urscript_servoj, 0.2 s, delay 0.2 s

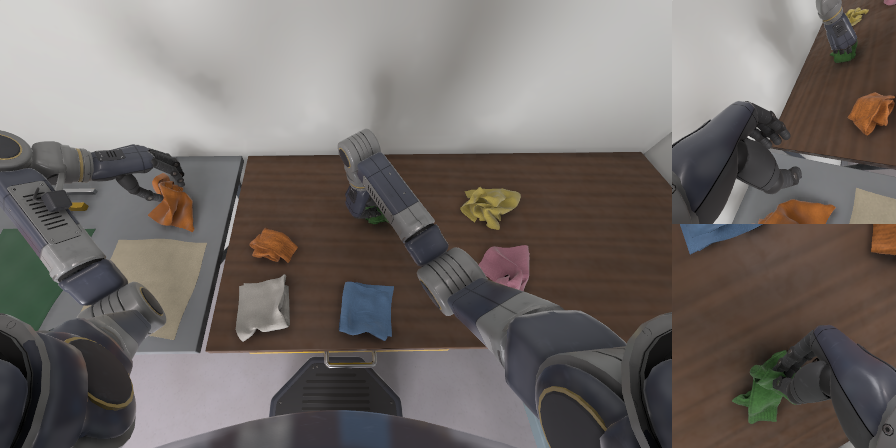R joints -5 44 -29 62 11 -101 -86, 539 -116 861, 30 -65 -69, -29 63 -72, 0, tips 14 39 124, 21 54 127, 4 54 126, -13 47 121, -28 49 109. L joints 45 43 -4 77 59 -109 -66, 495 372 1002, 15 -19 -97, -61 75 -25, 40, tips 15 -19 125, 21 -74 126, 4 -75 125, -12 -75 122, -28 -77 109. Torso joints 623. Base. Head 0 57. Camera 104 2 1471, 54 0 -84, 0 -100 0
servoj([-0.0915, 0.7595, -0.5052, 1.0737, 0.1837, -1.7691, -1.4984]) # right
rq_move(255) # right
set_thumb([0.014, 0.039, 0.124]) # right
set_index([0.021, 0.054, 0.127]) # right
set_middle([0.004, 0.054, 0.126]) # right
set_ring([-0.013, 0.047, 0.121]) # right
set_little([-0.028, 0.049, 0.109]) # right
servoj([0.7900, 0.7450, -0.0783, 1.3486, 1.0328, -1.9060, -1.1605]) # left
rq_move(150) # left
set_thumb([0.015, -0.019, 0.125]) # left
set_index([0.021, -0.074, 0.126]) # left
set_middle([0.004, -0.075, 0.125]) # left
set_ring([-0.012, -0.075, 0.122]) # left
set_little([-0.028, -0.077, 0.109]) # left
set_torso([0.623])
set_base([0.000, 0.000, 0.0000])
set_head([-0.0009, 1.0012])

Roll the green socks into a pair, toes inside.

servoj([-0.0287, 0.7731, -0.3931, 1.0339, 0.3563, -1.7621, -1.6205]) # right
set_thumb([0.021, 0.080, 0.101]) # right
set_index([0.019, 0.027, 0.113]) # right
set_middle([0.005, 0.042, 0.119]) # right
rq_move(151) # left
set_ring([-0.012, -0.076, 0.122]) # left
set_little([-0.028, -0.078, 0.109]) # left
